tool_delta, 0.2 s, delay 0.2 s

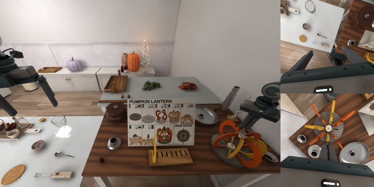R 588 485 359, 0 100 0, -72 0 70, 5. L -443 285 312, 0 100 0, 91 0 41, 128. Base. Camera 636, 0 56 83, 100 0 0

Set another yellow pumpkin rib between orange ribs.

R500500500500500500523 L500500500500500500500 B500500500
